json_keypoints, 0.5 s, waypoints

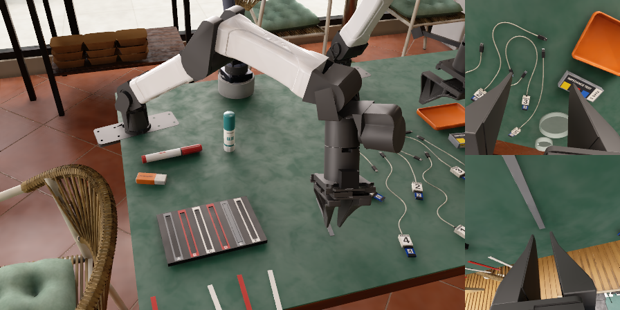R 544 -70 28, 42 -18 -89, 38 92 0, 20. L 398 296 119, -4 -3 -100, 2 100 -3, 75. Camera 963 -473 610, -71 34 -62, 43 90 0
{"right": {"points": [493.3, -48.6, 134.5, 536.7, -88.3, 28.0, 551.9, -51.5, 27.9]}, "left": {"points": [402.4, 299.0, 239.0, 398.5, 343.4, 117.8, 396.7, 248.4, 120.4]}}

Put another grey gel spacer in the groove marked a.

{"right": {"points": [488.9, -55.6, 120.5, 534.3, -92.9, 13.9, 547.1, -54.8, 13.6]}}
